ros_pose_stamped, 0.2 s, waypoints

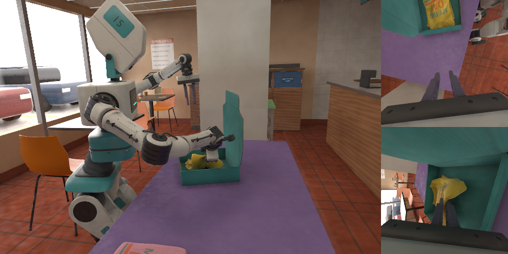R 476 -33 86, -2 77 -63, 1 -63 -77, 8. L 437 348 302, 10 0 -100, -99 -5 -10, 30. Base. Camera 321 -1222 529, 6 97 -23, 100 -8 -4
right_pose: {position: {x: 0.4762, y: -0.0333, z: 0.0865}, orientation: {x: -0.904, y: -0.008, z: 0.005, w: 0.427}}
right_gripper: {position: 0.0080}
left_pose: {position: {x: 0.4374, y: 0.3481, z: 0.3022}, orientation: {x: -0.723, y: 0.689, z: -0.036, w: 0.034}}
left_gripper: {position: 0.0300}
base: {forward: 0.0000, left: 0.0000, turn_left: 0.000}

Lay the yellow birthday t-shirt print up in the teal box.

right_pose: {position: {x: 0.4764, y: -0.0418, z: 0.0799}, orientation: {x: -0.903, y: -0.008, z: 0.005, w: 0.431}}
right_gripper: {position: 0.0079}
left_pose: {position: {x: 0.4366, y: 0.3482, z: 0.3023}, orientation: {x: -0.723, y: 0.689, z: -0.035, w: 0.033}}
base: {forward: -0.0006, left: 0.0001, turn_left: 0.000}
